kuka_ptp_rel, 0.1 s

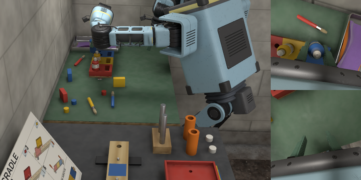R joints 118 -10 -84 111 -101 94 -94, 293 143 141, 21 15 -97, 57 -82 0, 54. L joints 110 44 -80 95 -113 96 -89, 589 296 105, 23 22 -95, 68 -73 0, 36. Torso joints 409. Base. Camera -846 1510 898, 58 -64 -50, -73 -68 3

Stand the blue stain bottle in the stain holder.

L: PTP_REL {A1 -0.23, A2 0.05, A3 -0.03, A4 1.37, A5 -0.01, A6 0.34, A7 1.28}
L: GRIP(30.8)
